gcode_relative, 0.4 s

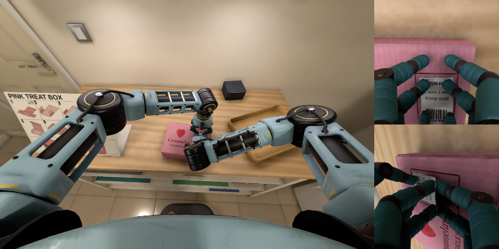R 406 -60 77, 60 -14 -79, -77 17 -61, 0, tips 19 -7 128, 19 4 128, -19 5 129, -19 -4 129. L 481 -69 74, 10 -2 -99, -14 -99 0, 18, tips 19 17 131, 19 -17 131, -19 -17 131, -19 16 130. Base. Head 0 54. Camera 127 -1 617, 58 0 -81, 0 -100 0

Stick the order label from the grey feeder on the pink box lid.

T1 G91 G1 X0.0 Y0.0 Z0.0 A0.0 B0.0 C0.0 S0.1
T2 G91 G1 X0.4 Y0.0 Z-4.2 A0.0 B0.0 C0.0 S17.7
